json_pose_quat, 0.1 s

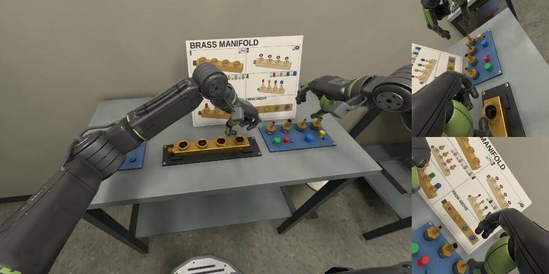R 478 -372 1026, 32 -11 -94, 92 28 28, 44, tips 15 17 124, 24 76 125, 6 77 125, -10 41 66, -21 39 60. L 461 -169 957, 0 0 -100, -26 96 0, 22, tips 17 -21 106, 17 -73 107, 6 -43 74, -10 -40 66, -21 -39 60. Base. Head -7 47. Camera 101 -13 1347, 67 -8 -74, -12 -99 0
{"right": {"position": [0.478, -0.372, 1.026], "rotation": [0.165, 0.599, 0.782, 0.053], "gripper": 0.044, "thumb": [0.015, 0.017, 0.124], "index": [0.024, 0.076, 0.125], "middle": [0.006, 0.077, 0.125], "ring": [-0.010, 0.041, 0.066], "little": [-0.021, 0.039, 0.060]}, "left": {"position": [0.461, -0.169, 0.957], "rotation": [0.001, -0.132, 0.991, -0.001], "gripper": 0.022, "thumb": [0.017, -0.021, 0.106], "index": [0.017, -0.073, 0.107], "middle": [0.006, -0.043, 0.074], "ring": [-0.010, -0.040, 0.066], "little": [-0.021, -0.039, 0.060]}, "base": [0.000, 0.000, 0.000], "head": [-0.122, 0.826]}

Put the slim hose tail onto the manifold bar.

{"right": {"position": [0.479, -0.375, 1.024], "rotation": [0.163, 0.606, 0.777, 0.051], "gripper": 0.045, "ring": [-0.010, 0.040, 0.066]}, "left": {"position": [0.459, -0.154, 0.965]}, "head": [-0.123, 0.825]}
